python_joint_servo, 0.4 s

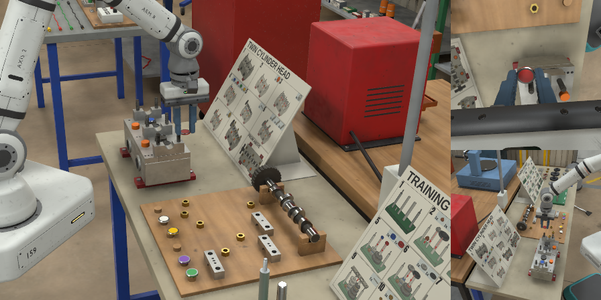R joints -60 17 114 0 49 103, 294 395 167, 1 0 -100, -68 -73 0, 25. Torso joints 491. Base. Camera 1042 -884 871, -40 80 -46, 89 46 2
arm.servo_j([-1.039, 0.297, 1.984, -0.006, 0.857, 1.793])
arm.gripper.move(0.025)
torso.move(0.491)
base.move(0.000, 0.000, 0.000)

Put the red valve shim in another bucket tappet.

arm.servo_j([-1.246, 0.314, 1.918, 0.001, 0.907, 1.995])
arm.gripper.move(0.000)
